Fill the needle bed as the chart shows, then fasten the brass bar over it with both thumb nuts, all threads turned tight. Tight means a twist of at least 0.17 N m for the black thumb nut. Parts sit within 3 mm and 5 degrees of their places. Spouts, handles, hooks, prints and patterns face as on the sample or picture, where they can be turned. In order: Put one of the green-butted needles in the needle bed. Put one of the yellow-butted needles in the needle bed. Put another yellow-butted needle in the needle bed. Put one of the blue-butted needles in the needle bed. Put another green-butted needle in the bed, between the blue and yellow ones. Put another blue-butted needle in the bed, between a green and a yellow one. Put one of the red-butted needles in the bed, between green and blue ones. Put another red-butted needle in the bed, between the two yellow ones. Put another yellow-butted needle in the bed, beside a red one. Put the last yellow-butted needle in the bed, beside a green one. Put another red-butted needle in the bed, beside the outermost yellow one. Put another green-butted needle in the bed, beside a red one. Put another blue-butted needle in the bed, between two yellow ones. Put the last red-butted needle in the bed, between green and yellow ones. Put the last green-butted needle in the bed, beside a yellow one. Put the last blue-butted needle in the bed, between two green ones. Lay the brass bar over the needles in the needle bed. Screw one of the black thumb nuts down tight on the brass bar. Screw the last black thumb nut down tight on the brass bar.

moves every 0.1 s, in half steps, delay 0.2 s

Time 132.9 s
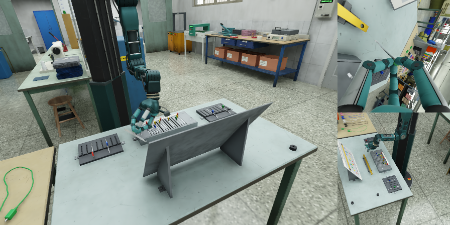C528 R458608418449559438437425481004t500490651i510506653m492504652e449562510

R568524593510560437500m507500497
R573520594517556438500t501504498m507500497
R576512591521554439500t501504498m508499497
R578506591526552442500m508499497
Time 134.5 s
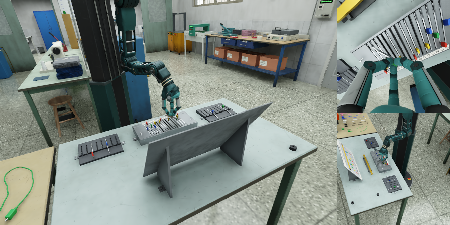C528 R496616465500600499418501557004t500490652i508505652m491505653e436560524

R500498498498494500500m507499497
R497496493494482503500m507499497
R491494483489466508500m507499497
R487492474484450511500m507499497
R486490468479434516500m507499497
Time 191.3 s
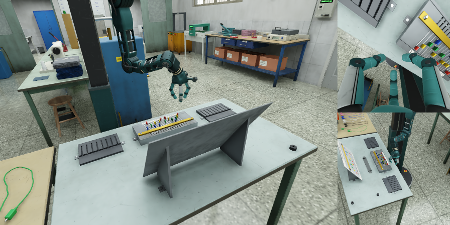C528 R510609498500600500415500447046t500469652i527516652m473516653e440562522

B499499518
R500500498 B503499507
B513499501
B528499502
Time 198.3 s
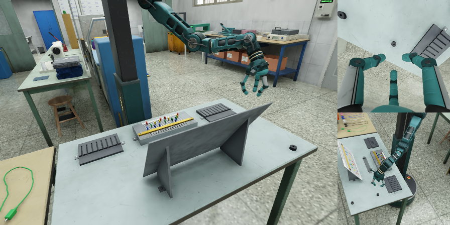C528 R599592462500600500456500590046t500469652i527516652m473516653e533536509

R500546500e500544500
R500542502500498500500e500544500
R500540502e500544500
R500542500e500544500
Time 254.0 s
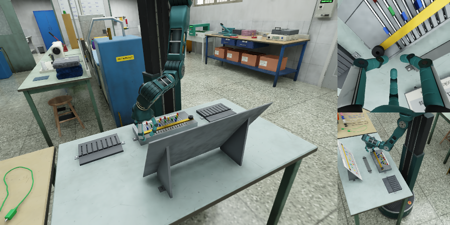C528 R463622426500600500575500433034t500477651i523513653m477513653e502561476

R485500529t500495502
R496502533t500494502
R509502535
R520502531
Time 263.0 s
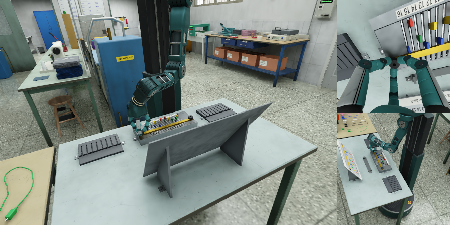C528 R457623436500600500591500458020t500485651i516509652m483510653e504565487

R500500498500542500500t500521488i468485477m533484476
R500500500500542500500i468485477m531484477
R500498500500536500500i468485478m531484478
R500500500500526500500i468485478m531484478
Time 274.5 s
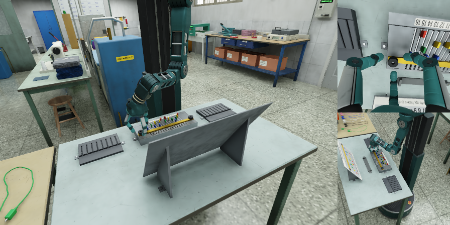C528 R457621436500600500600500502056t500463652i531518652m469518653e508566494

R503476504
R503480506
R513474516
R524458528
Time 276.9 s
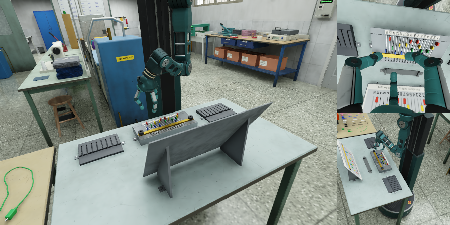C528 R470599452500600500600500502060t500462652i533519652m467519653e515567506

done
